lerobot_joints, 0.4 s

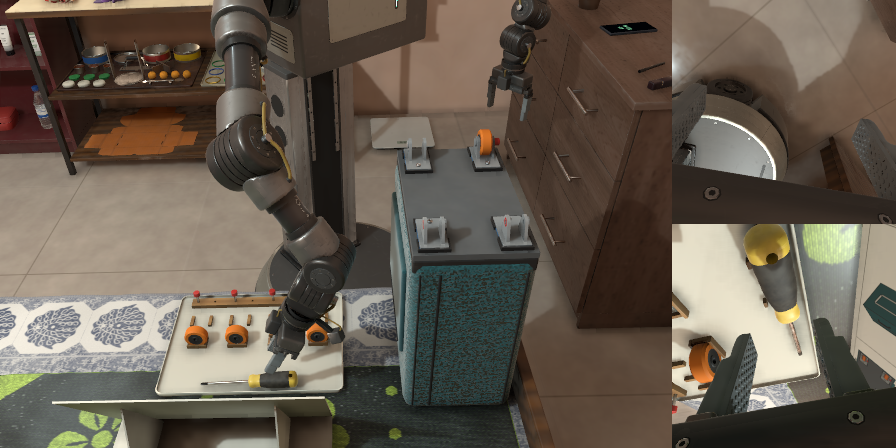R joints 66 34 -124 64 -65 -7 -104, 415 -480 571, -27 -36 -89, 79 -61 0, 44. L joints 56 96 -123 123 -25 -26 11, 131 525 673, 0 -1 -100, 100 4 0, 110. Torso joints 673. Base. Camera 1153 -831 1521, -65 46 -61, 60 80 -4
{"right_j1.pos": 65.8, "right_j2.pos": 33.7, "right_j3.pos": -123.8, "right_j4.pos": 64.2, "right_j5.pos": -65.0, "right_j6.pos": -7.4, "right_j7.pos": -104.1, "right_grip.pos": 40, "left_j1.pos": 55.6, "left_j2.pos": 96.3, "left_j3.pos": -123.3, "left_j4.pos": 122.6, "left_j5.pos": -25.4, "left_j6.pos": -26.0, "left_j7.pos": 10.6, "left_grip.pos": 100, "t1.pos": 672.7, "forward.pos": 0.0, "left.pos": 0.0, "turn_left.pos": 0.0}

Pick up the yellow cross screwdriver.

{"right_j1.pos": 59.8, "right_j2.pos": 29.4, "right_j3.pos": -122.6, "right_j4.pos": 52.0, "right_j5.pos": -62.2, "right_j6.pos": -5.3, "right_j7.pos": -109.4, "right_grip.pos": 40, "left_j1.pos": 55.6, "left_j2.pos": 96.3, "left_j3.pos": -123.3, "left_j4.pos": 122.5, "left_j5.pos": -25.3, "left_j6.pos": -26.0, "left_j7.pos": 10.6, "left_grip.pos": 100, "t1.pos": 672.9, "forward.pos": 0.0, "left.pos": 0.0, "turn_left.pos": 0.0}
